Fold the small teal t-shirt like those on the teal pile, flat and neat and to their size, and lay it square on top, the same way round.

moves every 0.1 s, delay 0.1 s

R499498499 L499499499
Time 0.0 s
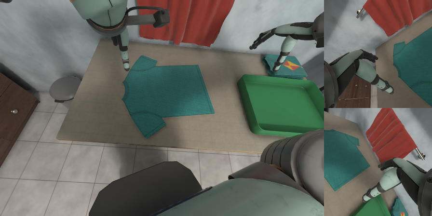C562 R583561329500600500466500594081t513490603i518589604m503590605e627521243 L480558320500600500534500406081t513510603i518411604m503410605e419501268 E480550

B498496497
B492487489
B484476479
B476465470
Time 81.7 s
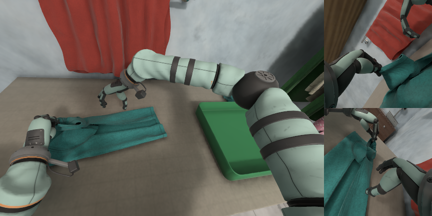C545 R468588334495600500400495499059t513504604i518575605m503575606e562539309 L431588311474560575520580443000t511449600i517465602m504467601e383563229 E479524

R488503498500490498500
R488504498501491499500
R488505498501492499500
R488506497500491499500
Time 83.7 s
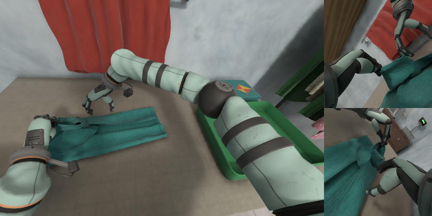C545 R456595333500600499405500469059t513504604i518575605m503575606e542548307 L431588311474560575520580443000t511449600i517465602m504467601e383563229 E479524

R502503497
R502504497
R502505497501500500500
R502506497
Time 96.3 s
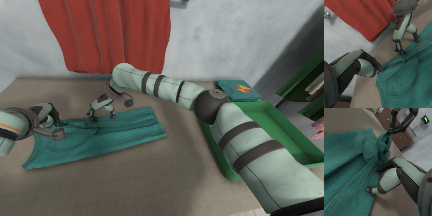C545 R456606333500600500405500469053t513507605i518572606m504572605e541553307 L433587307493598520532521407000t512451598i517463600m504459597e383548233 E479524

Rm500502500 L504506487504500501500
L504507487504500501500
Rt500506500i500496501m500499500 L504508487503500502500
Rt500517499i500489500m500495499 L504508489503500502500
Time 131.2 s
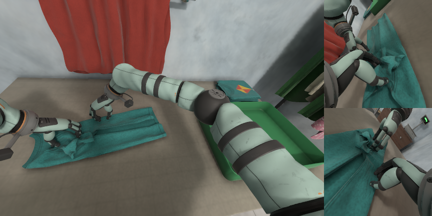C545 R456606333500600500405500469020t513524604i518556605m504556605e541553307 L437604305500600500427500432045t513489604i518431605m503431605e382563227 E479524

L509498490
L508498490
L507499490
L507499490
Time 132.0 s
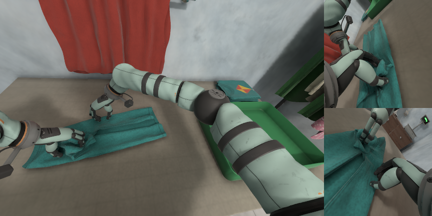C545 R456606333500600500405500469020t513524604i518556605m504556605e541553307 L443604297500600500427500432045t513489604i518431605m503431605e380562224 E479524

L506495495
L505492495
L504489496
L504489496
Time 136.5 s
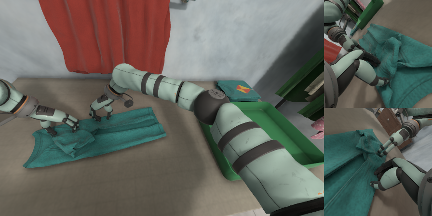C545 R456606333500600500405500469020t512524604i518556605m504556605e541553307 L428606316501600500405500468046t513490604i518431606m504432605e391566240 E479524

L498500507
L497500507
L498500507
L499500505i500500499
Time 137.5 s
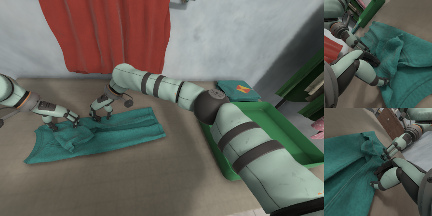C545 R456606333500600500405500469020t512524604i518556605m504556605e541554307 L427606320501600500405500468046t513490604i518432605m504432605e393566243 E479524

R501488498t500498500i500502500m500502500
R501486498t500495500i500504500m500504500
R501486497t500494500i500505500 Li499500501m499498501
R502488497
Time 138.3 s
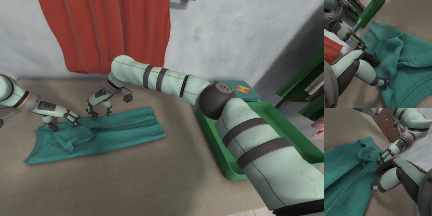C545 R457597330501600501404501473030t512518604i518561605m504560605e545547308 L427606320501600500405500468046t513490604i517432606m503431605e393566243 E479524

R502489473500509498500 Li500500499m500499500
R500491471500510497500e505478500
R498492471500511496500
R496493474500511496500 Li501499500
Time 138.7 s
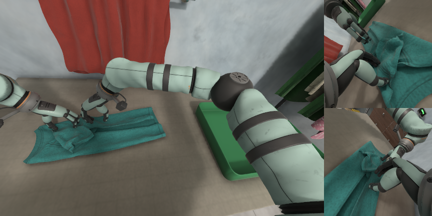C545 R457594320504600501401504484030t512518604i518561605m504561605e549540308 L427606320501600500405500468046t513490604i517432605m503432605e393566243 E479524

R492494478500510496500
R488497482500509496500
R484498486500508496500 Li500500501
R480499486500508496500 Lm500499501
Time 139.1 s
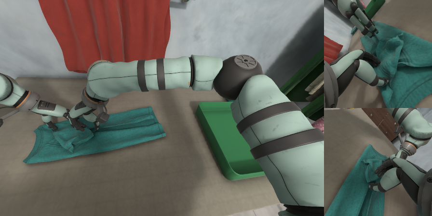C545 R454592310510599500401510500030t512518604i518561605m504561605e544531306 L427605320500600500405500468046t513490604i518431605m503431605e393566243 E479524

R478500485500509496500
R476501485499509496500
R476501485499508496500
R477501485500507496500
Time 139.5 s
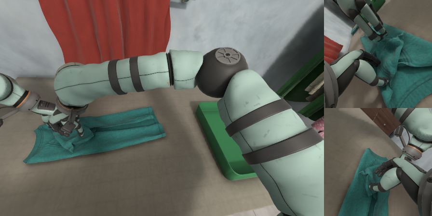C545 R443592303518598497403518515030t512518604i518561605m504561605e528527300 L427605320501600500405500468046t513490604i518432606m504431605e393566243 E479524

R479501486500506496500
R482502489499505497500
R486503492499503498500
R490504494500501498500 Li500500499
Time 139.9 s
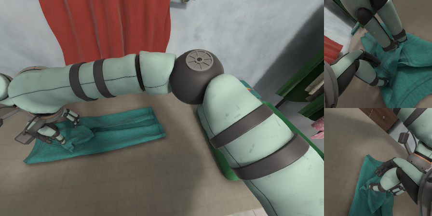C545 R435593298523597494405524522031t512518604i518561605m504561605e519528296 L427605320501600500405501468046t513490604i518431606m504431605e393566243 E479524

R492506496500500498500
R493508497
R494509499500500499500e489510493 Lm499499500
R495510501 Li499500500
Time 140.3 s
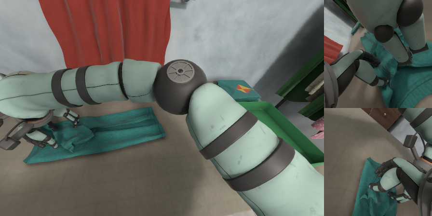C545 R430597296526596493406527523031t512518604i518561605m504561605e512532291 L427605320501600500405500468046t513490604i518431605m504431605e393566243 E479524

R496510502
R499507501
hold
R501498499500500500500 Li500500501
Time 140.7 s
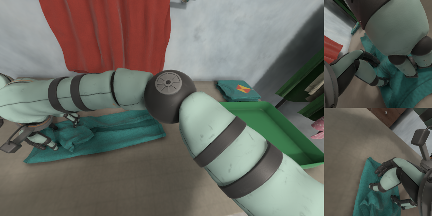C545 R428601297527596493407528523031t512518604i518561605m504561605e510535290 L427606320501600500405500468046t513490604i517431605m503431605e393566243 E479524

hold
hold
R502502500
R502504500
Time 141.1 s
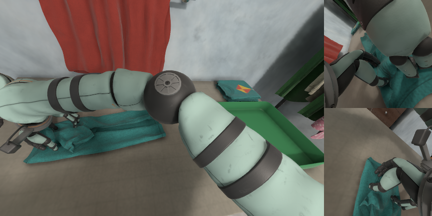C545 R428601297527596493407528523031t512518604i518561605m504561605e510535290 L427606320501600500405500468046t513490604i517431606m503431605e393566243 E479524

R501505499 Lm500499501
R501504499
R502503500
R502502500 Li501500499
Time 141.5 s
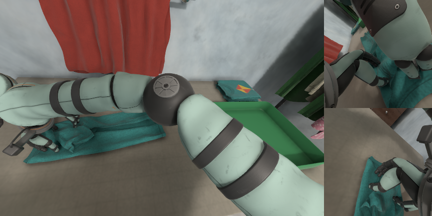C545 R428604297527596493407528523030t512518604i518561605m504561605e510536290 L427606320501600500405500468046t513490604i517431606m503431605e393566243 E479524

R502500498 L500500502
R503499496 L499500504
R503499495 L499499504
R503499494 L499499504
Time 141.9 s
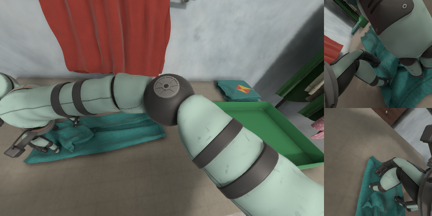C545 R428604296527596493407528523030t512518604i518561605m504561605e510536291 L426606321501600500405500468046t513490604i518431605m504431606e394566244 E479524

R503499494 L499500504i499501500
R503499494 L499500504m499500500
R503499494m499500500 L499499504i499500501
R503499495 L499499505
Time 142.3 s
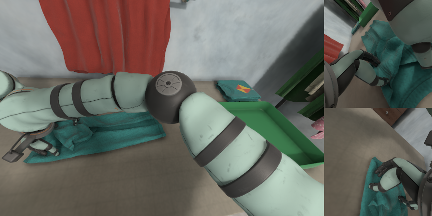C545 R429604294527596493407528523030t512518604i518561605m504561605e510535291 L426606323501600500405500468046t513490604i518432605m504431606e395565246 E479524

R503499495 L499500505
R503499495 L499500504
R502499496 L500499502
Ri501499500
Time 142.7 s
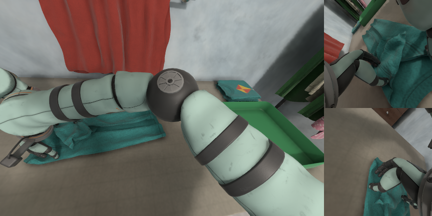C545 R430605292527596493407528523030t512518604i517561605m503561605e511534291 L425606325501600500405500468046t513490604i518431606m503431605e397565248 E479524

Rm501500500
hold
Rm501500501
R502498499 Lt500500501m500499500
R502493499i500501501 L501494499
R501488500 L501488499i500500499
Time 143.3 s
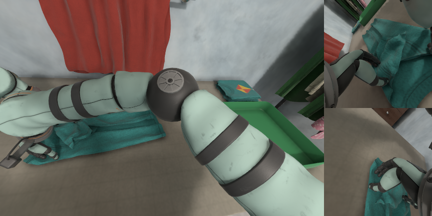C545 R430604292527596493407528523030t512518604i518560605m504561606e511533291 L425605325500600500405500468046t513490605i518432606m503431605e397564248 E479524

R501485500i499501500 L501485500
R502484499m500500499 L501484499
R503485499 L502484499t500500499m500501500
R505485500500499501500e503493501 L504484500i500500501
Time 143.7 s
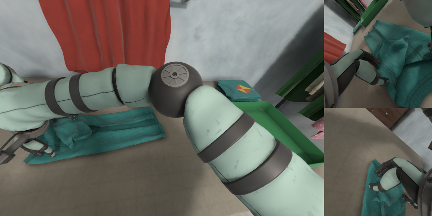C545 R430598292527596493407528523030t512518604i517561605m504560605e512530291 L425600325500600500405500468046t513490605i518432605m503431605e396561248 E479524

R510484502500497501500 L509484501
R516483504501496502500 L514484502
R522485506501495503500 L519486504
R526487508500494503500 L522487505
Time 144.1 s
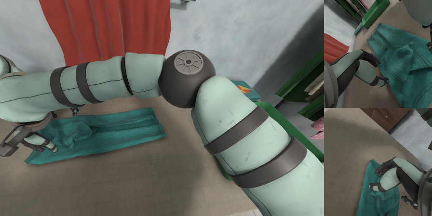C545 R434593293525597495405526520031t512518604i517561605m504561605e517526293 L428595326500600500405500468046t513490604i518432606m503432605e397559250 E479524

R527492508500493503500 L522491505
R526495508500493503500 L522495505501500500500
R525497508500494503500 L522498505
R525499508500494503500 L523499506
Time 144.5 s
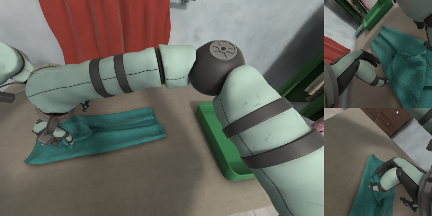C545 R446590297520598498402520509031t512518604i517561605m504561605e533524301 L438591329500600500405500468046t513490604i518432606m503432605e402558254 E479524

R526499509500494503500 L523498506
R528499510500494502500e528505509 L524498506e514497511
R528498509500493502500 L524499506
R527499509500493503500 L524498507
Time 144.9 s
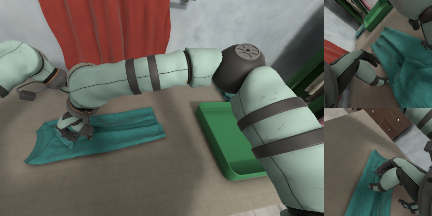C545 R457590302516599500401516500031t512518604i517561605m504561605e546526305 L448591332500600500405500468046t513490604i518432606m503432605e407557258 E479524

R528499510499494503500 L524499507
R528500510499494503500 L525499507
R527500510500493503500 L525498507
R527500510500493503500 L524499506
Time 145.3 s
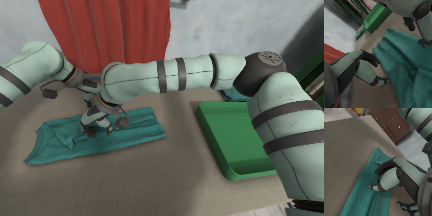C545 R469590306510599501401510490031t512518604i517561605m504561605e561530307 L459591336500600500405500468046t513490604i518432606m503432605e415556262 E479524

R527500510499494502500 L524499506
R526500510499495502500 L524499507
R525500509500495502500 L523499507
R524500509500495502500e521506497 L522499506
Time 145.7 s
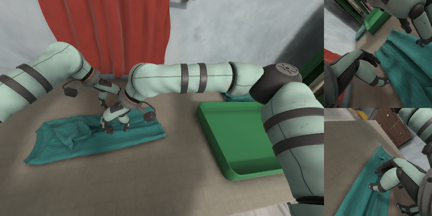C545 R480590311506600501402506480031t512518604i517561605m504561605e573534307 L469591339500600500405500468046t513490604i518432606m503432605e423555266 E479524

R522500509499495502500 L520499505
R521501508499495502500 L519499505
R520501507499495502500 L518500505
R518500507499496502500 L517499504
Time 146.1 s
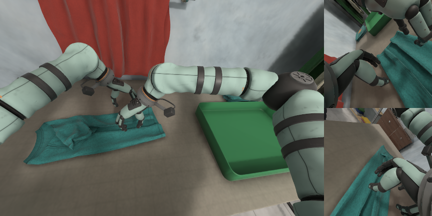C545 R489591315503600501404503474031t512518604i517561605m504561605e580536305 L477592342500600500405500468046t513490604i518432606m503432605e430554269 E479524

R516501507500497501500 L515498503
R513500505500497501500 L512499503
R508499502 L507499501
hold
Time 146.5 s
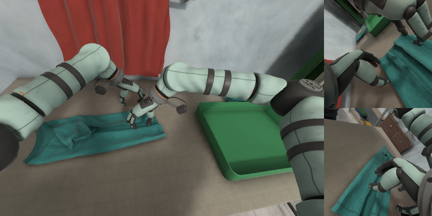C545 R496592318500600500405500468031t512518604i517561605m504561605e586539304 L484592345500600500405500468046t513490604i518432606m503432605e439553270 E479524

hold
R499499499
hold
hold
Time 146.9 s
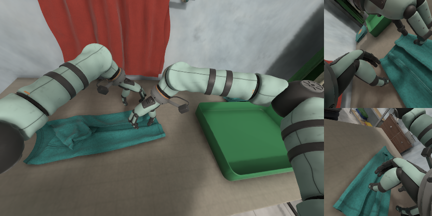C545 R497592318500600500405500468031t512518604i517561605m504561605e586539304 L484592345500600500405500468046t513490604i518432606m503432605e440553271 E479524

L499498496
R498499498 L498498495
hold
hold
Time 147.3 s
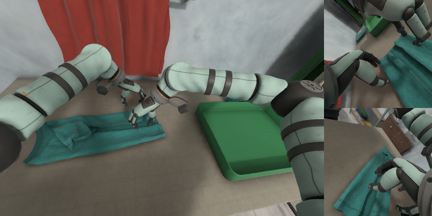C545 R496592318500600500405500468031t512518604i517561605m504561605e586539304 L484592345500600500405500468046t513490604i518432606m503432605e438553270 E479524

hold
hold
B499494500
B498480500
B497466499
